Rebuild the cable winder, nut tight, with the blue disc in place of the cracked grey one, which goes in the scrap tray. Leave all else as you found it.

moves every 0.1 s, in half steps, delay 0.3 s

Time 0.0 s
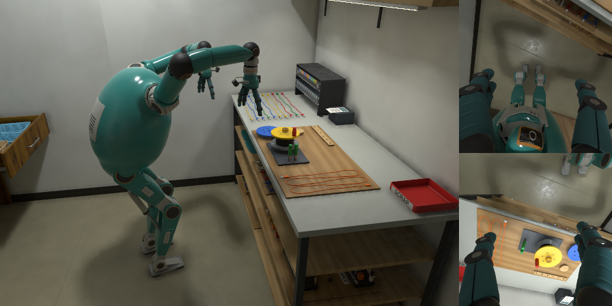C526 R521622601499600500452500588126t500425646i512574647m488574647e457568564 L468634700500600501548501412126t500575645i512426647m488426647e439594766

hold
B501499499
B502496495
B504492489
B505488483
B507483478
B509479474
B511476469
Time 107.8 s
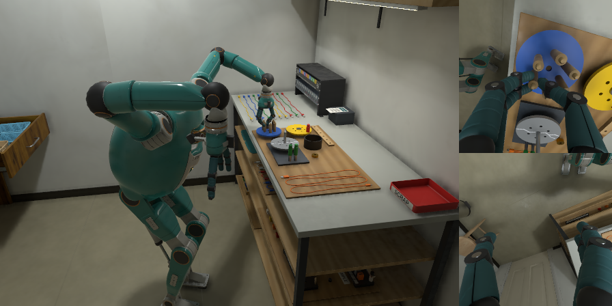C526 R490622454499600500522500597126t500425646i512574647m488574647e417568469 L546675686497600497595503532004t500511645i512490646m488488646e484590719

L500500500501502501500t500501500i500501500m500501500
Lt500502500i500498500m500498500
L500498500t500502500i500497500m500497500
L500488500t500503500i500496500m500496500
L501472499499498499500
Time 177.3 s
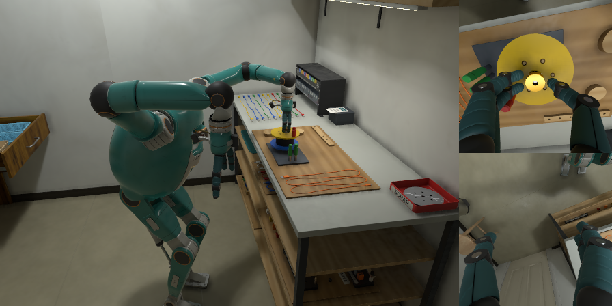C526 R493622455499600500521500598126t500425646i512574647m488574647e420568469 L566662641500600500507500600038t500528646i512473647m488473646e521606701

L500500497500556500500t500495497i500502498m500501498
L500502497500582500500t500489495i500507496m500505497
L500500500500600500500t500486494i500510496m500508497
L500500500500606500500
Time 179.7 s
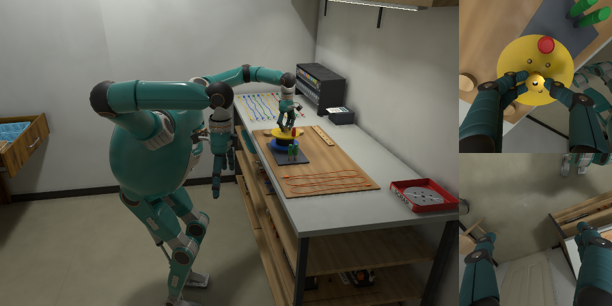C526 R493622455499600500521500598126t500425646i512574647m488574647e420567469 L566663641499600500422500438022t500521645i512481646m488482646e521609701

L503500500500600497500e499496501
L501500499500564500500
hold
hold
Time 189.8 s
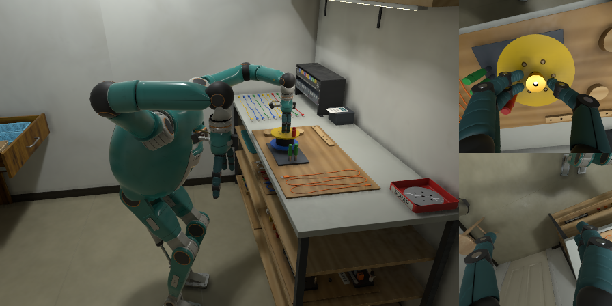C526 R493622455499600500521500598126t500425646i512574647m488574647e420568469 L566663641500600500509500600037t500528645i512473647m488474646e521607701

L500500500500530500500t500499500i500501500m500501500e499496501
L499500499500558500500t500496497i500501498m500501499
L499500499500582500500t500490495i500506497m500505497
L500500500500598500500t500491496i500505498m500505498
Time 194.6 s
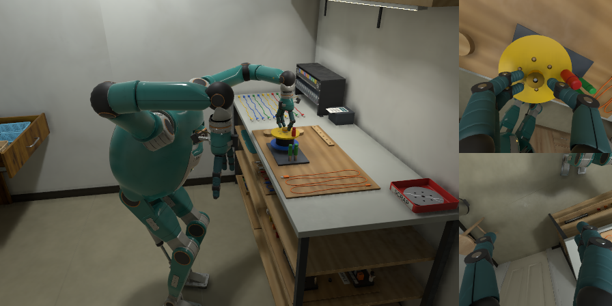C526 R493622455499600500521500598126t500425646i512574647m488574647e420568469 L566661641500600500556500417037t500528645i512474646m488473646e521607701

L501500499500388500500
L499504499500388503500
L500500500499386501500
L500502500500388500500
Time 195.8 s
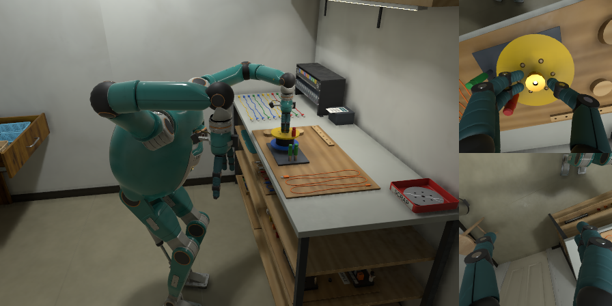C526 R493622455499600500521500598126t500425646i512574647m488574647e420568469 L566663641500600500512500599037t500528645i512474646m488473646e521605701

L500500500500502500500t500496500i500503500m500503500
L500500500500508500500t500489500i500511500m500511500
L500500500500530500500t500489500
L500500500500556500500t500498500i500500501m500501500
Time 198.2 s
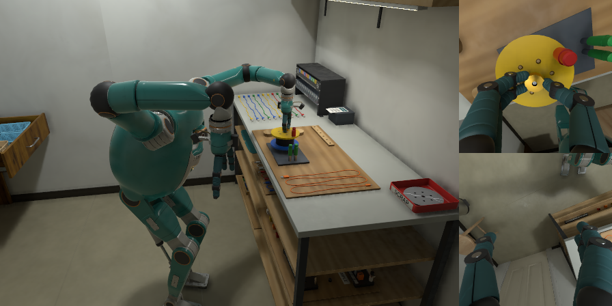C526 R493622455499600500521500598126t500425646i512574647m488574647e420568469 L566663640500600500462500407020t500519644i512482645m488481645e521608701

L501498501501608499500
L501498501500608500500
L501498501500608500500
L501498501500600500500
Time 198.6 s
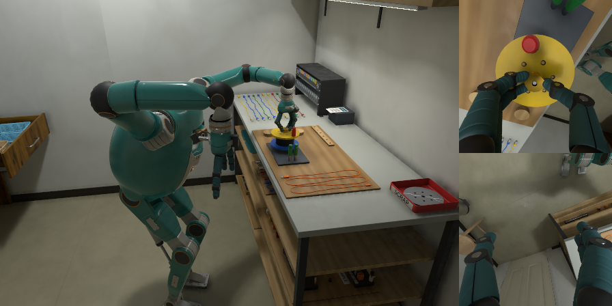C526 R493623455499600500521500598126t500425646i512574647m488574647e420568469 L565663640500600501407500463020t500519644i512482645m488481645e521609701

L503498500500564500500
hold
hold
hold
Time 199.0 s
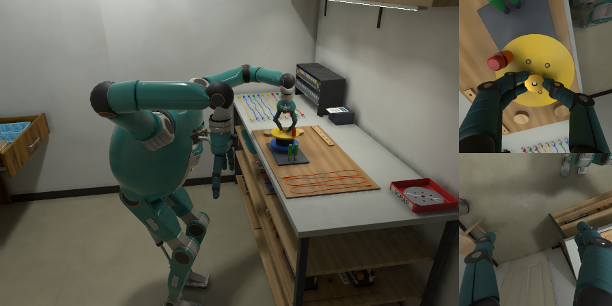C526 R493622455499600500521500598126t500425646i512574647m488574647e420568469 L565663641500600500406500534020t500519644i512482645m488481645e521609701

L503498500500492500500t500486495i500509497m500511497
L503496500500478500500t500499500i500501500m500501500
L501492499499442499500t500501500i500499500m500499500
L501488499499408499500t500502500i500497500m500497500e497490503
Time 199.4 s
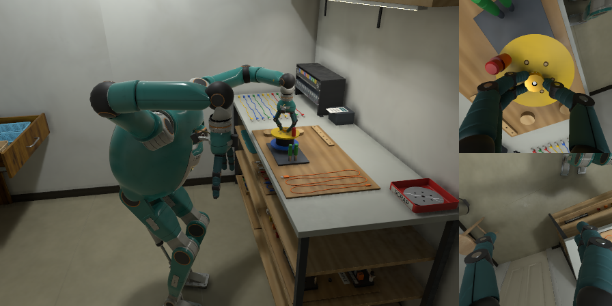C526 R493622455499600500521500598126t500425646i512574647m488574647e420568469 L565663641500600500408500539020t500519644i512482645m488481645e521610701

L500488500500392500500t500502499i500496499m500496499e500484497
L500490500500388500500t500502499i500497500
L500494500500388500500m500498500
L499502501499388501500t500502501i500497501m500498501
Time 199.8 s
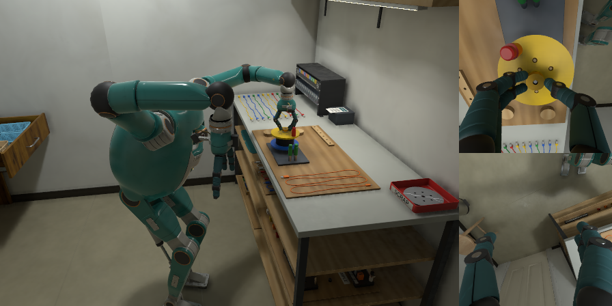C526 R493623455499600500521500598126t500425646i512574647m488574647e420568469 L566662641500600500400500490026t500523645i512480645m488479646e521609701

L500500500499390499500t500503501i500496501m500498501
L500500500500390500500t500503501m500498501
L499500499500388500500i500497501m500498501
L499500499500388500500
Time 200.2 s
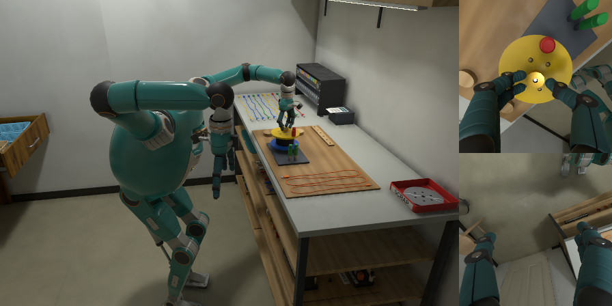C526 R493623455499600500521500598126t500425646i512574647m488574647e420567469 L566661641500600500439500420032t500525645i512477646m488475646e521607701

L500500500499390499500e497492503
L500500500497388500500
L500500500499388501500t500501500
L500502500500390500500
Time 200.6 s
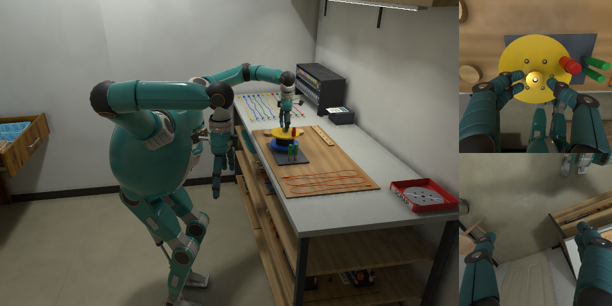C526 R493622455499600500521500598126t500425646i512574647m488574647e420567469 L566661640500600501517501401036t500527645i512474647m488474647e521607701

L500510500500390500500
L500516500499396501500
L500514500499434501500
L500506500500476500500
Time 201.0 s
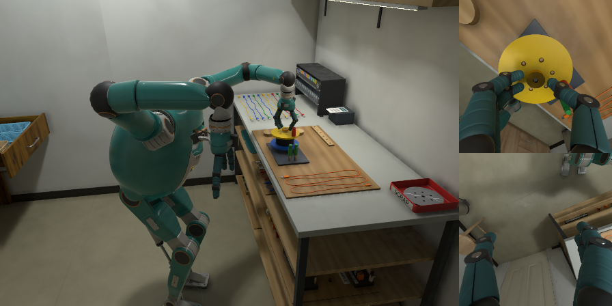C526 R493622455499600500521500598126t500425646i512574647m488574647e420568469 L565661641500600501583500445037t500528645i512473647m488474647e521607701

hold
hold
Lt500497500i500504500m500505500
L500500500500506500500t500489500i500512500m500512500e499494501
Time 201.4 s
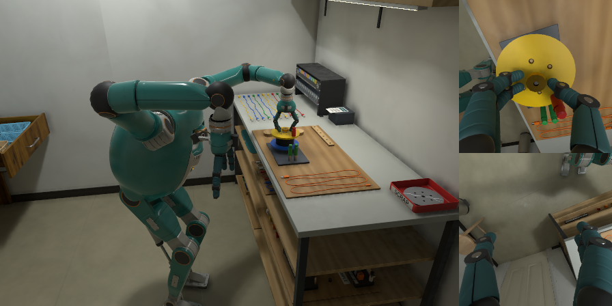C526 R493622455499600500521500598126t500425646i512574647m488574647e420568469 L565664641500600500598500481037t500528645i512473647m488474647e521608701

L500500500500530500500t500489500i500512500m500512500e499494501
L500500500500556500500t500490501i500506500m500506500
L500500500500582500500t500498499i500501499m500502499
L500500500501600499500t500488495i500509496m500510496
L497500500501606499500t500478489i500518492m500519492
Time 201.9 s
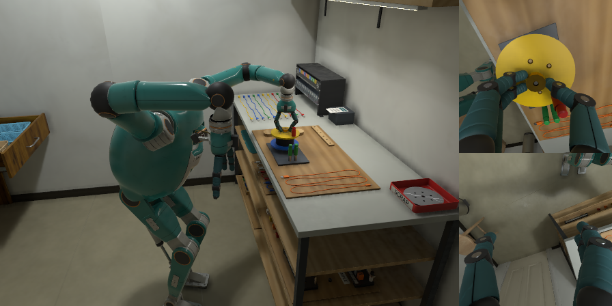C526 R493623455499600500521500598126t500425646i512574647m488574647e420568469 L566664641500600500596500472024t500522646i512481647m488481647e521607701

L499500499501608501500t500471485i500523490m500524489
L500500500501608501500e500498500
L499498501500608500500t500472486m500523490
L499498501500608500500
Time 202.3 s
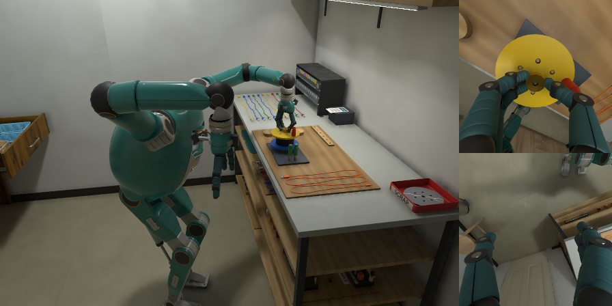C526 R493622455499600500521500598126t500425646i512574647m488574647e420568469 L566664641501600500558500418021t500521646i512483646m488482647e521608701

L499498501500608500500
L500498500500606500500
L500498500500606500500e497496503
L500498500500608500500
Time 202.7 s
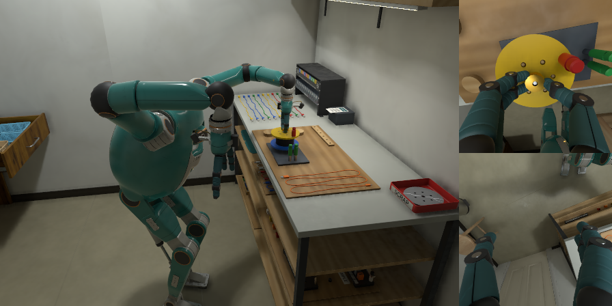C526 R493622455499600500521500598126t500425646i512574647m488574647e420568469 L566664641500600500482500402020t500520645i512483646m488483646e521608701

L500498500499608499500
L500498500499610499500
L500498500500606500500
L500500503501458501500
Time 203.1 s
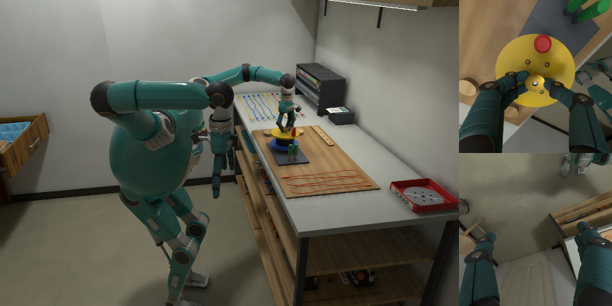C526 R493622455499600500521500598126t500425646i512574647m488574647e420568469 L565664641500600500418500443020t500520645i512483646m488483647e521608701

Li500519492m500526489
Li500516493m500527488
Li500512495m500529487
hold
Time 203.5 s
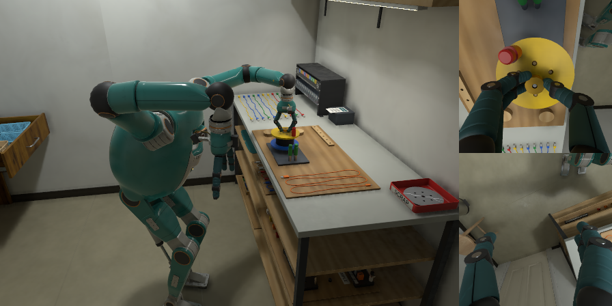C526 R493623455499600500521500598126t500425646i512574647m488574647e420568469 L566664639500600499401500486018t500519645i512487645m488481647e521609701

L499500501500500500500
hold
hold
hold
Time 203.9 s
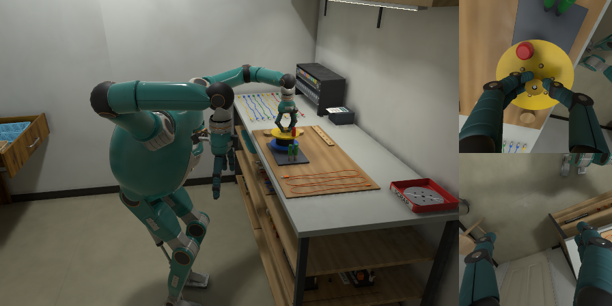C526 R493623455499600500521500598126t500425646i512574647m488574647e420568469 L566664639501600499407500464017t500519644i512489645m488480647e521609700

L500500500500500500500
hold
hold
hold
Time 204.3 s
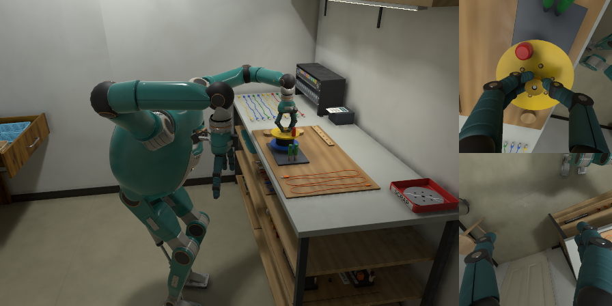C526 R493622455499600500521500598126t500425646i512574647m488574647e420568469 L566664639501600499406501465016t500518644i512490645m488480647e521609700

L498500507501494501500t500481492i500507497m500522492
L495500512501490501500t500494498i500502499m500507498
Lt500501500i500499500m500499500
L496500511t500502500i500498500m500498500
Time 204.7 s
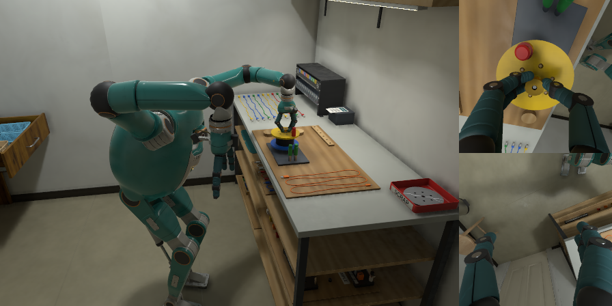C526 R493622455499600500521500598126t500425646i512574647m488574647e420568469 L566664639501600499406501465016t500518644i512490645m488480647e522609700

L496492511t500503500i500497500m500497500
L496478511501498501500t500504500i500495500m500497500
L495448510501500501500t500507500i500490500m500496499
L495422507t500507500i500489499m500498499
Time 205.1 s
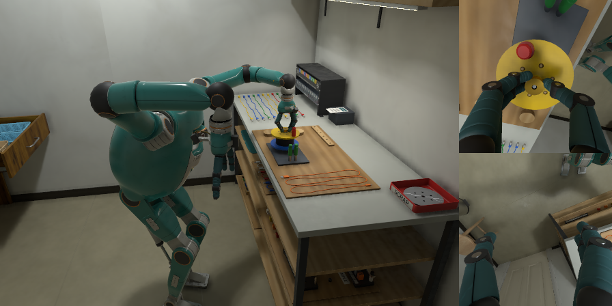C526 R493623455499600500521500598126t500425646i512574647m488574647e420568469 L566664639501600499407500462022t500521645i512486646m488477648e521609700

L498406504t500503500i500492500
L498402504t500500501i500497501
L498410504
Re500500500 L497426503e501466489
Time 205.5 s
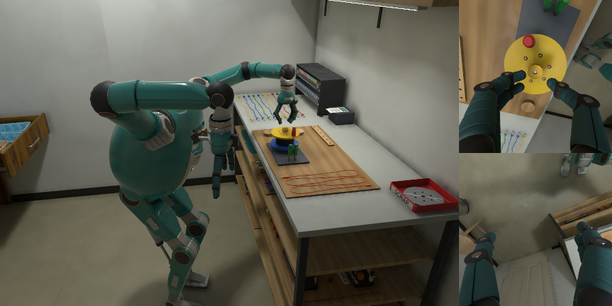C526 R493622455499600500521500598126t500425646i512574647m488574647e420568469 L565651641500600500407500462036t500528645i512475646m488474647e521606701

L499452501e498470494
L499474501e498476494
L500492500
hold
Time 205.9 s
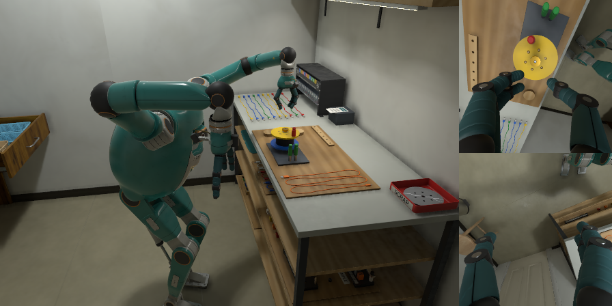C526 R493622455499600500521500598126t500425646i512574647m488574647e420568469 L565633642500600500407500462036t500527646i512474647m488474647e521599699

hold
hold
hold
hold
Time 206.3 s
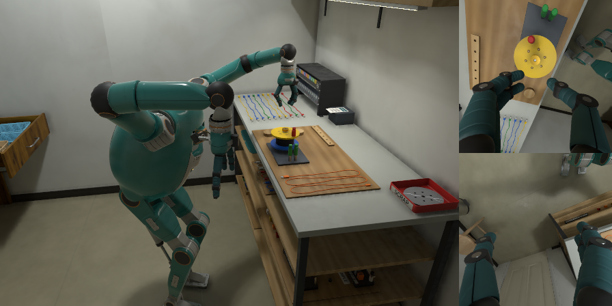C526 R493622455499600500521500598126t500425646i512574647m488574647e420568469 L565631642500600500407500462036t500527646i512474647m488474647e521596698

Lt500508500i500492500m500492500
Lt500516500i500484500m500484500
Lt500516500i500484500m500484500
hold
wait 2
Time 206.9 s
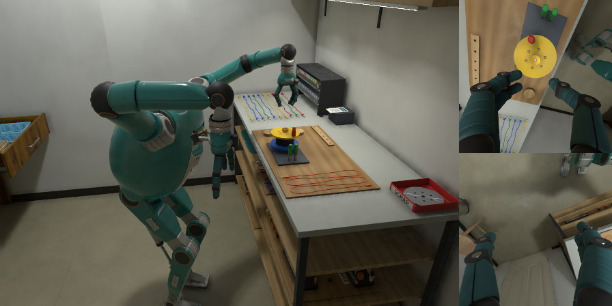C526 R493622455499600500521500598126t500425646i512574647m488574647e420568469 L565631642500600500407500462049t500534646i512468647m488468647e521596698

hold
hold
hold
hold
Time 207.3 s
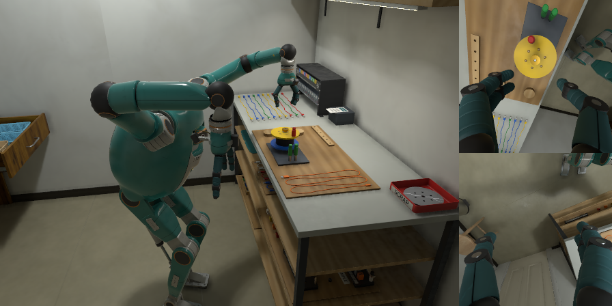C526 R493622455499600500521500598126t500425646i512574647m488574647e420568469 L565631642500600500407500462069t500544646i512457647m488457647e521596698

hold
hold
hold
hold
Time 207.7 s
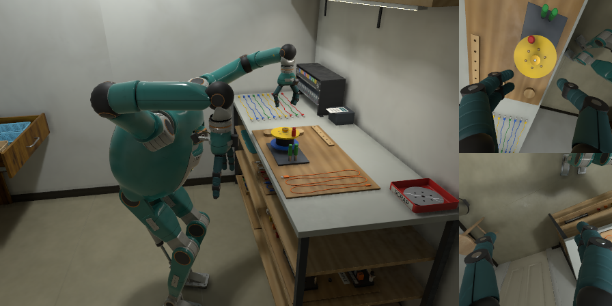C526 R493622455499600500521500598126t500425646i512574647m488574647e420568469 L565631642500600500407500462070t500544646i512457647m488457647e521596698

hold
hold
hold
hold
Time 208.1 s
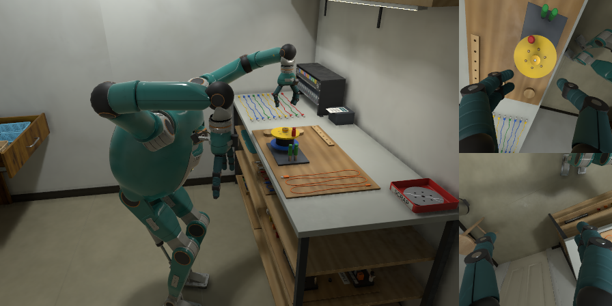C526 R493622455499600500521500598126t500425646i512574647m488574647e420568469 L565631642500600500407500462070t500544646i512457647m488457647e521596698

done
